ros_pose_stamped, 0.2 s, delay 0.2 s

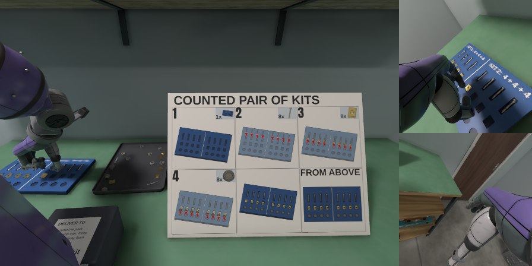R 332 -398 239, 17 0 -98, 98 0 17, 96, tips 15 -12 123, 21 106 124, 4 106 125, -13 107 122. L 195 667 38, -1 1 -100, 57 -82 -2, 10, tips 17 -29 106, 18 -65 108, 6 -43 74, -10 -40 66. Base. Head 45 27. Camera 194 65 369, 63 63 -45, 71 -71 0
right_pose: {position: {x: 0.3322, y: -0.3978, z: 0.2392}, orientation: {x: 0.703, y: 0.706, z: 0.062, w: 0.062}}
right_gripper: {position: 0.0960}
right_thumb: {thumb_x: 0.0150, thumb_y: -0.0121, thumb_z: 0.1231}
right_index: {index_x: 0.0211, index_y: 0.1057, index_z: 0.1242}
right_middle: {middle_x: 0.0040, middle_y: 0.1064, middle_z: 0.1253}
right_ring: {ring_x: -0.0125, ring_y: 0.1068, ring_z: 0.1216}
left_pose: {position: {x: 0.1949, y: 0.6669, z: 0.0375}, orientation: {x: -0.954, y: -0.298, z: 0.003, w: 0.008}}
left_gripper: {position: 0.0096}
left_thumb: {thumb_x: 0.0173, thumb_y: -0.0294, thumb_z: 0.1065}
left_index: {index_x: 0.0178, index_y: -0.0646, index_z: 0.1078}
left_middle: {middle_x: 0.0065, middle_y: -0.0434, middle_z: 0.0741}
left_ring: {ring_x: -0.0098, ring_y: -0.0400, ring_z: 0.0658}
base: {forward: 0.0000, left: 0.0000, turn_left: 0.000}
head: {pan: 0.787, tilt: 0.463}

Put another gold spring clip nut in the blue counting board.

right_pose: {position: {x: 0.3322, y: -0.3979, z: 0.2391}, orientation: {x: 0.703, y: 0.706, z: 0.062, w: 0.062}}
right_thumb: {thumb_x: 0.0149, thumb_y: -0.0120, thumb_z: 0.1231}
right_index: {index_x: 0.0211, index_y: 0.1056, index_z: 0.1243}
right_middle: {middle_x: 0.0039, middle_y: 0.1063, middle_z: 0.1253}
right_ring: {ring_x: -0.0126, ring_y: 0.1067, ring_z: 0.1216}
left_pose: {position: {x: 0.2483, y: 0.6033, z: 0.0459}, orientation: {x: -1.000, y: -0.005, z: 0.001, w: -0.017}}
left_gripper: {position: 0.0094}
left_thumb: {thumb_x: 0.0172, thumb_y: -0.0290, thumb_z: 0.1063}
left_index: {index_x: 0.0178, index_y: -0.0651, index_z: 0.1077}
left_middle: {middle_x: 0.0065, middle_y: -0.0435, middle_z: 0.0742}
left_ring: {ring_x: -0.0099, ring_y: -0.0400, ring_z: 0.0659}
